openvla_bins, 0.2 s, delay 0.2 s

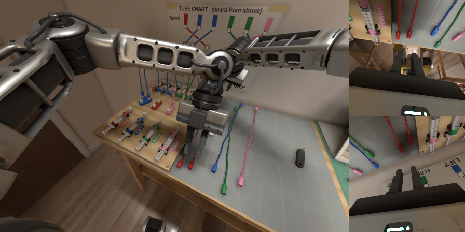R 228 -133 571, 18 28 94, -84 -46 29, 22. L 48 91 330, -19 94 29, 87 29 -39, 21. Base. Head 13 43. Camera 378, 0 -73 -68

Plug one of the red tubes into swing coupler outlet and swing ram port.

128 129 129 128 128 125 50 128 130 129 126 126 130 50 128 128 128 128 128
